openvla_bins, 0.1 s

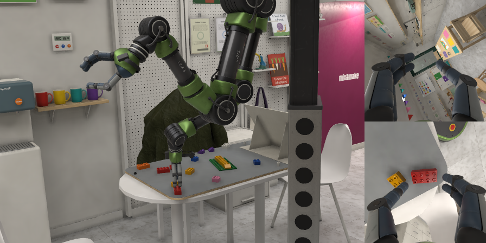R -24 260 1832, 4 98 20, 8 19 -98, 69, tips 0 -44 145, 12 42 147, -12 42 146. L -272 -134 1210, -94 33 5, 30 91 -30, 43, tips 0 30 145, 12 -29 146, -12 -29 146. Base. Camera 1422, -4 -98 -20

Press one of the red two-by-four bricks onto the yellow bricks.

128 130 129 128 129 128 139 128 128 128 128 128 128 128 128 128 128 128 128 128 128 128 87 128 128 128 128 128 128 128 128 128 128 128 128
